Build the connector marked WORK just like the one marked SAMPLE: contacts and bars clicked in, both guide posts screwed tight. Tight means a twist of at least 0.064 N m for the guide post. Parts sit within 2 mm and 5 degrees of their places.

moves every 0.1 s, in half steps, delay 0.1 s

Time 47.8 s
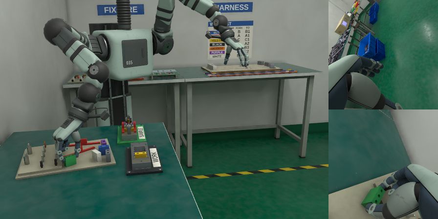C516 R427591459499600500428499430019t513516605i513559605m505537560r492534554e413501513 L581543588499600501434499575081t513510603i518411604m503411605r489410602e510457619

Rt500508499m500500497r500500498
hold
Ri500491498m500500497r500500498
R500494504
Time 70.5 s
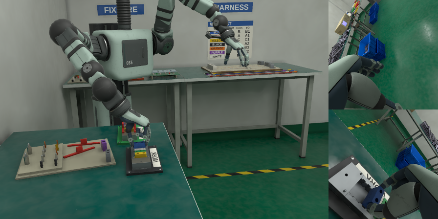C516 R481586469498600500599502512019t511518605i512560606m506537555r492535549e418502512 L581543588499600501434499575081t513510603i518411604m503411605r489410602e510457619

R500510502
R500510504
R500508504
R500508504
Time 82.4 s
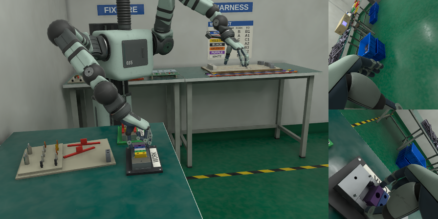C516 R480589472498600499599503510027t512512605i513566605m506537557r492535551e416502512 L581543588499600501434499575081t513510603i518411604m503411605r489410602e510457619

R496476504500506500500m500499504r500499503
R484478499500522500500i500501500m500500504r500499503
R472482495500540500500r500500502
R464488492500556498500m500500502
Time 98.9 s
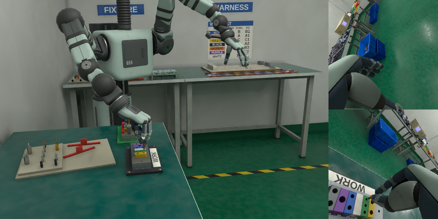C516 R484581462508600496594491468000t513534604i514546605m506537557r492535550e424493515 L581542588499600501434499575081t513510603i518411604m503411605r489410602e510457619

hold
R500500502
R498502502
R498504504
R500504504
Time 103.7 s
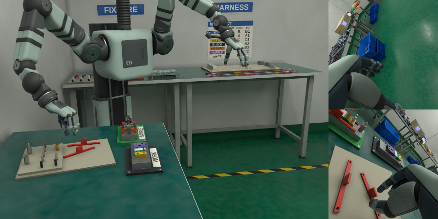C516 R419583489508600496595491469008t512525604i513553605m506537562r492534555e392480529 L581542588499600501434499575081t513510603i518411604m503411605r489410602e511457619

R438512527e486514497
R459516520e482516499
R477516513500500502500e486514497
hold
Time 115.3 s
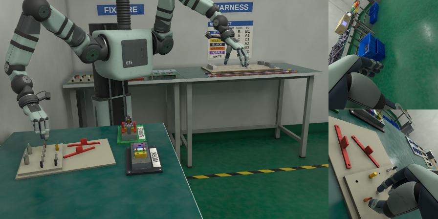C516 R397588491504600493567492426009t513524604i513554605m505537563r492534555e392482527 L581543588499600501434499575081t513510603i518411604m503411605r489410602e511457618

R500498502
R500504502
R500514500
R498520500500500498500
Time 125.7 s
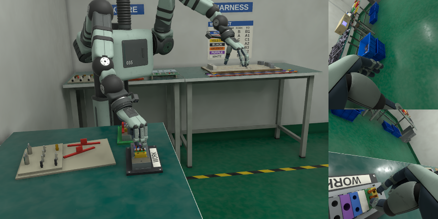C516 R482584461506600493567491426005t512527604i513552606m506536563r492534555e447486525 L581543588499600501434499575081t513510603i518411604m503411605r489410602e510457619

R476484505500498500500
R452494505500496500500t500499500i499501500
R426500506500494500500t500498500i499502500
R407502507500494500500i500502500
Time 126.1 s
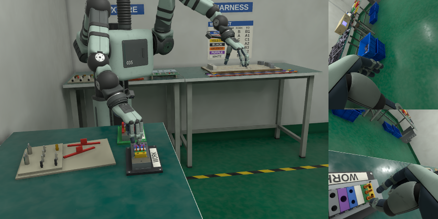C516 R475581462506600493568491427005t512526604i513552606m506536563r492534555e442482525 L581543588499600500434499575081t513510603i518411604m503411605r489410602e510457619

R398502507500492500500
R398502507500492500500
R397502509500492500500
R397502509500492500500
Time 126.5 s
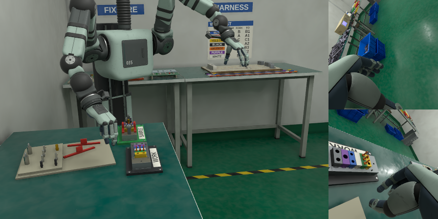C516 R456582463506600493571491431007t512525604i513554605m506536563r492534555e432482522 L581542588499600500434499575081t513510603i518411604m503411605r489410602e510457619

R395502508502492500500
R397502509500492500500
R403502509500492500500
R411504507500494500500
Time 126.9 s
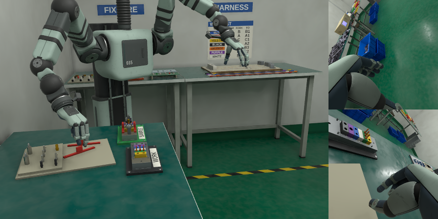C516 R434583464506600494575491435008t512525604i513554606m506536563r492534555e417483520 L581542588499600501434499575081t513510603i518411604m503411605r489410602e511457619

R426506506500494500500
R442510507
R464514506500498500500
R480516505
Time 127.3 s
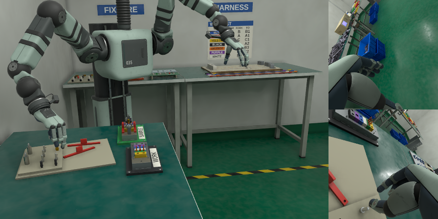C516 R418585465506600494578491438008t512525604i513554606m506536563r492534555e406487519 L581542588499600501434499575081t513510603i518411604m503411605r489410602e511457619

R492510502
hold
hold
hold
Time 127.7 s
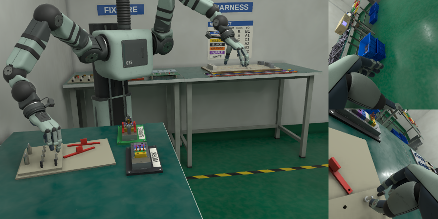C516 R415587465506600494578492438008t512525604i513554606m506536563r492534555e404490518 L581543588499600501434499575081t513510603i518411604m503411605r489410602e511457619

R502506502
R502516502
R500520502
R500516502
hold
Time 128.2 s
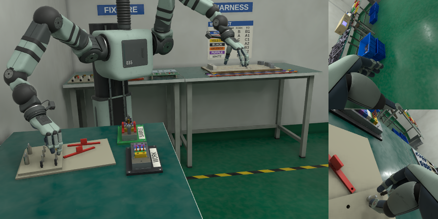C516 R415590465506600495578492438008t512525604i513554606m506536563r492534555e404492517 L581543588499600501434499575081t513510603i518411604m503411605r489410602e511457619

hold
R500498502
Rt500504500i500496500
Rt500505500i500495500
Rt500505500i500494500
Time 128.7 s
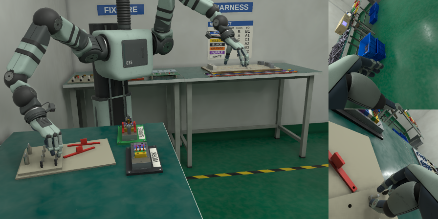C516 R415592465506600494578492438007t512525604i513553606m506536563r492534555e404493517 L581542588499600501434499575081t513510603i518411604m503411605r489410602e511457619

Rt501504499i501496499m500500499
Rt501505498i501494498m500500498r500500498
Rt501500500i500499500m499500500r500500501
Rt500503499i500496499m500500499r500500499
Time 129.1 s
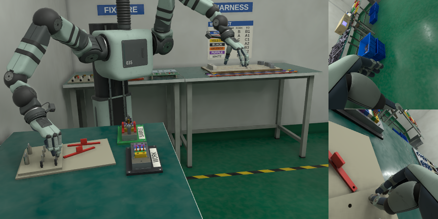C516 R415592465506600494578492438000t513531604i514547605m506536561r492534554e404493517 L581542588499600501434499575081t513510603i518411604m503411605r489410602e511457619

Rm500500498r500500498
Rt500504499
Rm500500497r500500498
Rr500500498
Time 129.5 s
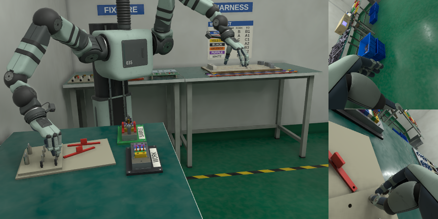C516 R415592465506600494578492438000t513531604i514546605m505536559r492534552e404493517 L581543588499600501434499575081t513510603i518411604m503411605r489410602e511457619

Rm500500498r500501498
Rm500500498
R500496504
R500494504
R502488502
R502482502
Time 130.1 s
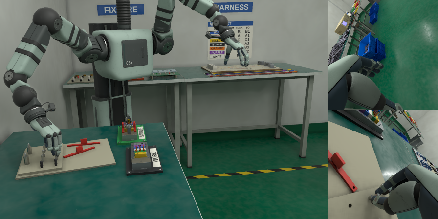C516 R415591465506600494578492438000t513531604i514546605m505537557r492535551e404492517 L581542588499600501434499575081t513510603i518411604m503411605r489410602e511457619

R512478501500496502500
R532474500500492500500
R560474495498488500500
R586476495500482500500
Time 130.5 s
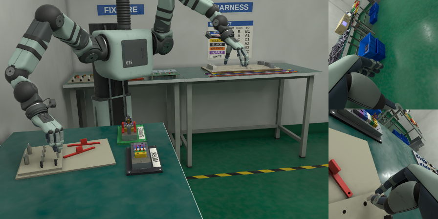C516 R418587465506600495580492440000t513531604i514546605m505537557r492535551e406490518 L581542588500600501434499575081t513510603i518411604m503411605r489410602e511457619

R600478493500478500500
R607478492500476500500
R609480492500476500500
R609480492500476500500
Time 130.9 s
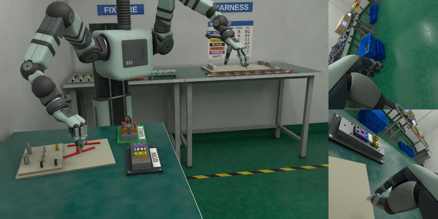C516 R439583463507600495588492453000t513531604i514546605m505537557r492535551e416488518 L581543588499600501434499575081t513510603i518411604m503411605r489410602e511457619

R607480492500476500500
R607478492498476498500
R605480492498476498500
R600482493500478500500
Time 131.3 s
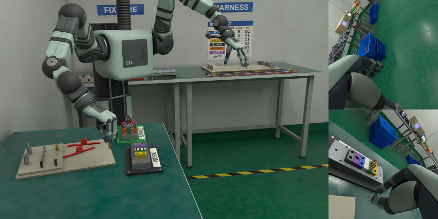C516 R462579460508600497595492469000t513531604i514546605m505537557r492535551e426490517 L581543588499600501434499575081t513510603i518411604m503411605r489410602e510457619

R588492495500480500500
R572502496500484498500
R550514497500490498500
R526520499
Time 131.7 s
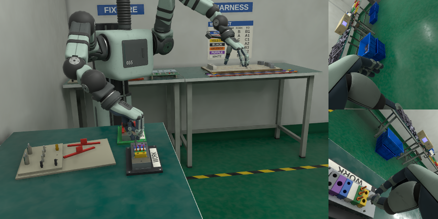C516 R482578458509600498598491484000t513531604i514546605m505537557r492535551e434499515 L581543588499600501434499575081t513510603i518411604m503411605r489410602e510457619

R510516503498498500500
R502506502
hold
hold
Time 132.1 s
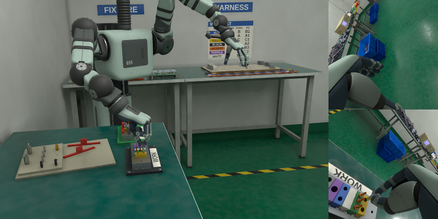C516 R485581458509600498599491486000t513531604i514546605m505537557r492535551e435501514 L581542588499600501434499575081t513510603i518411604m503411605r489410602e510457619

R500498504
R500500504
R500504504
R500506504
R500504502
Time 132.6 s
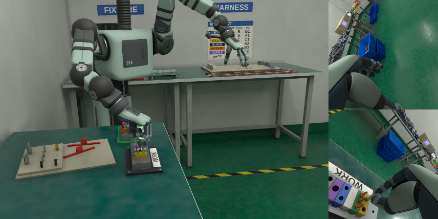C516 R484582458509600498599491486000t513531604i514546605m505537557r492535551e435502514 L581543588499600501434499575081t513510603i518411604m503411605r489410602e510457619

R500504502
R500504504
R500502504
hold
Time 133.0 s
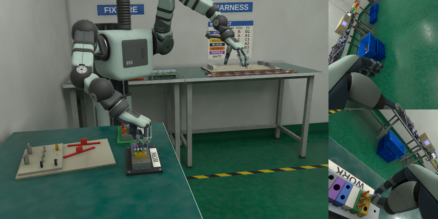C516 R485583458509600498599491486000t513531604i514546605m505537557r492535551e435503514 L581543588499600501434499575081t513510603i518411604m503411605r489410602e510457619

hold
hold
R500502502
R500506502
R500508502
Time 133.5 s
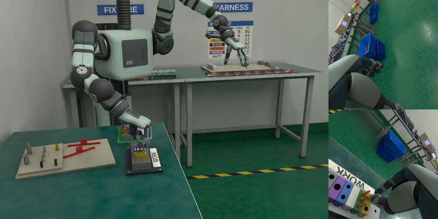C516 R485584458509600498599491486000t513531604i514546605m505537557r492535551e435503514 L581543588499600501434499575081t513510603i518411604m503411605r489410602e510457619

R500504502t500503499
Rt500501500i500499500
R500498504t500499500i500501500
hold
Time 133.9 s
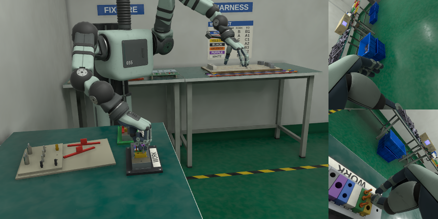C516 R485585458509600498599491486000t513531604i514547605m505537557r492535551e435505513 L581543588499600501434499575081t513510603i518411604m503411605r489410602e510457619

Rt500499500i500501500
Rt500499500i500501500
Rt500498500i499502500
hold
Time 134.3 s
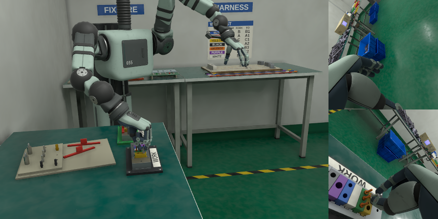C516 R485585458509600498599491486000t513529604i514548605m505537557r492535551e435505513 L581543588499600501434499575081t513510603i518411604m503411605r489410602e510457619

Ri499503500m500500502r500499502
Rt500499500i500503500m500499503r500499503
Rm500499503r500499504
Rm500499503
Rt500499500m500500502r500500502
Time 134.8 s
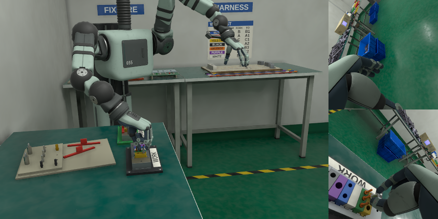C516 R485585458509600498599491486003t512528604i513551605m505536559r492534553e435504513 L581543588499600501434499575081t513510603i518411604m503411605r489410602e510457619

hold
Rm500501501
hold
R500494502m500501501
R500488502
R500480504
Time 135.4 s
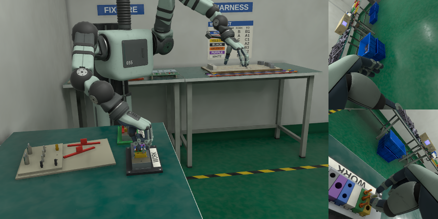C516 R485584458509600498599491486005t512527604i513552605m506536562r492534555e435504513 L581543588499600501434499575081t513510603i518411604m503411605r489410602e510457619

R496476506
R476484505500504500500
R452494505500506500500t500498500i499502500
R423500508500510500500
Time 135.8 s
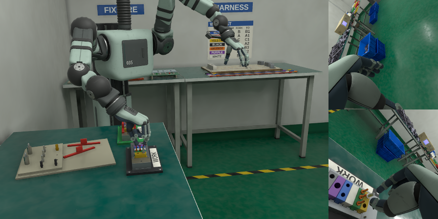C516 R481581458509600498598491484005t512527604i513552605m506537562r492534555e434501514 L581543588499600501434499575081t513510603i518411604m503411605r489410602e510457619

R405500507500512500500
R397500509500512500500i500501500
R395500508500512500500
R395502508500514500500
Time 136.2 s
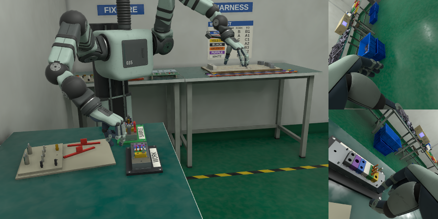C516 R459582459509600497596491475007t512525604i513553605m506537562r492534555e424494515 L581542588499600501434499575081t513510603i518411604m503411605r489410602e510457619

R395502508500514500500
R395502508500514502500
R395500508500514502500
R397500509500512500500
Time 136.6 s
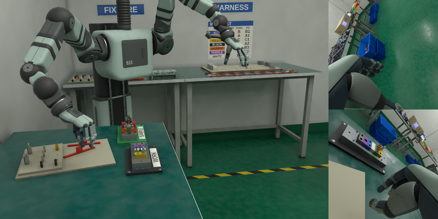C516 R439583460508600496594491466008t512525604i513554605m506537562r492534555e415492516 L581542588499600501434499575081t513510603i518411604m503411605r489410602e510457619

R397502509500512500500
R401502509500512500500
R409502509500512500500
R425506508500510502500
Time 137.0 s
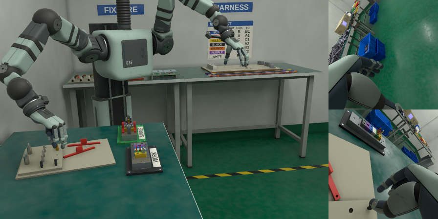C516 R418583462508600496590491458008t512525604i513554605m506537562r492534555e403493517 L581542588499600501434499575081t513510603i518411604m503411605r489410602e511457619

R442512507500508502500
R462514504
R480514503500502500500
R492508502
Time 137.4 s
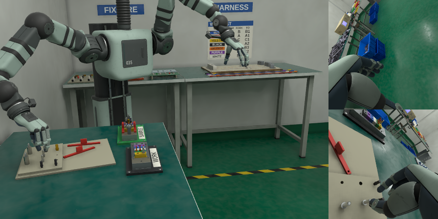C516 R406587462507600495588492453008t512525604i513554605m506537562r492534555e395497518 L581542588499600501434499575081t513510603i518411604m503411605r489410602e511457619

hold
hold
R502498504
R500500504
R500508504
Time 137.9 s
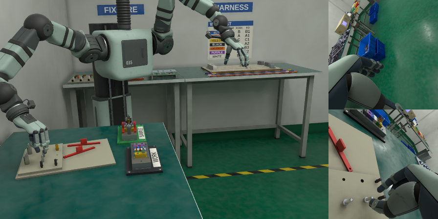C516 R406587462507600495588492453008t512525604i513554605m506537562r492534555e395497518 L581543588499600501434499575081t513510603i518411604m503411605r489410602e511457619

R500516504
R502518502
R502516502
hold
